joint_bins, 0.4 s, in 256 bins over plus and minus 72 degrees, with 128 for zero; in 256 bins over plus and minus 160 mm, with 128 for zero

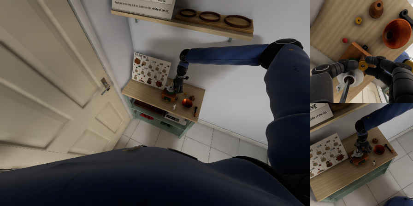R joints 83 27 -110 90 -67 -5 -47, 776 -116 134, -1 1 -100, -94 -33 1, 14, tips 0 -18 157, 15 18 158, -15 19 158. Torso joints 931. Base. Camera 127 4 931, 51 7 -86, 13 -99 0

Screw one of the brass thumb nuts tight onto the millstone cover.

122 130 139 127 121 123 201 0 128 126 130 128 131 129 128 129 129 127 128 128 128
